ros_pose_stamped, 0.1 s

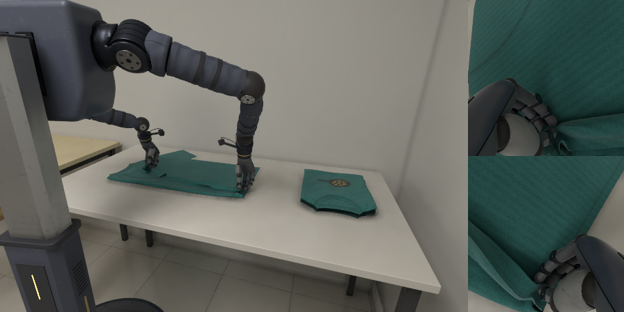R 367 -483 32, -54 10 -84, 82 -17 -55, 0, tips 11 43 123, 22 56 125, 3 60 126, -12 57 122, -27 58 109. L 543 -19 31, -39 7 -92, -90 18 40, 0, tips 15 -42 123, 22 -57 125, 4 -57 125, -13 -58 121, -28 -58 109. Base. Camera -639 -564 539, 94 10 -34, 11 -99 1
right_pose: {position: {x: 0.3674, y: -0.4827, z: 0.0320}, orientation: {x: -0.742, y: -0.606, z: 0.183, w: 0.220}}
right_gripper: {position: 0.0000}
right_thumb: {thumb_x: 0.0109, thumb_y: 0.0427, thumb_z: 0.1225}
right_index: {index_x: 0.0225, index_y: 0.0556, index_z: 0.1252}
right_middle: {middle_x: 0.0035, middle_y: 0.0596, middle_z: 0.1259}
right_ring: {ring_x: -0.0124, ring_y: 0.0573, ring_z: 0.1217}
right_little: {little_x: -0.0272, little_y: 0.0582, little_z: 0.1094}
left_pose: {position: {x: 0.5431, y: -0.0185, z: 0.0314}, orientation: {x: 0.621, y: -0.757, z: -0.155, w: 0.129}}
left_gripper: {position: 0.0002}
left_thumb: {thumb_x: 0.0150, thumb_y: -0.0419, thumb_z: 0.1225}
left_index: {index_x: 0.0221, index_y: -0.0569, index_z: 0.1251}
left_middle: {middle_x: 0.0037, middle_y: -0.0572, middle_z: 0.1250}
left_ring: {ring_x: -0.0126, ring_y: -0.0575, ring_z: 0.1215}
left_little: {little_x: -0.0279, little_y: -0.0584, little_z: 0.1094}
base: {forward: 0.0000, left: 0.0000, turn_left: 0.000}

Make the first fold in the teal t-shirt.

right_pose: {position: {x: 0.3703, y: -0.4833, z: 0.0320}, orientation: {x: -0.745, y: -0.609, z: 0.172, w: 0.210}}
right_gripper: {position: 0.0175}
right_thumb: {thumb_x: 0.0168, thumb_y: 0.0292, thumb_z: 0.1246}
right_index: {index_x: 0.0213, index_y: 0.0617, index_z: 0.1252}
right_middle: {middle_x: 0.0043, middle_y: 0.0604, middle_z: 0.1251}
right_ring: {ring_x: -0.0124, ring_y: 0.0612, ring_z: 0.1217}
right_little: {little_x: -0.0275, little_y: 0.0635, little_z: 0.1094}
left_pose: {position: {x: 0.5456, y: -0.0194, z: 0.0312}, orientation: {x: 0.623, y: -0.759, z: -0.147, w: 0.122}}
left_gripper: {position: 0.0182}
left_thumb: {thumb_x: 0.0149, thumb_y: -0.0291, thumb_z: 0.1244}
left_index: {index_x: 0.0203, index_y: -0.0622, index_z: 0.1251}
left_middle: {middle_x: 0.0042, middle_y: -0.0626, middle_z: 0.1254}
left_ring: {ring_x: -0.0126, ring_y: -0.0618, ring_z: 0.1215}
left_little: {little_x: -0.0279, little_y: -0.0639, little_z: 0.1094}
